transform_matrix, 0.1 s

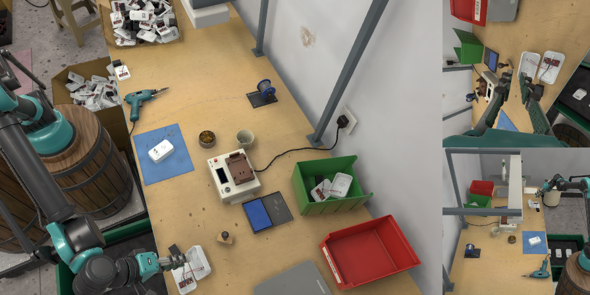R 514 -741 132, 70 -2 -71, -71 1 -70, 18. Camera 551 -955 1028, 22 48 -85, 90 -43 -1
matrix: -0.027 -0.714 0.699 0.514 -1.000 0.014 -0.025 -0.741 0.008 -0.700 -0.714 0.132; gripper: 0.018

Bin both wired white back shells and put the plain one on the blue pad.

matrix: 0.011 -0.729 0.685 0.514 -1.000 -0.005 0.011 -0.742 -0.005 -0.685 -0.729 0.117
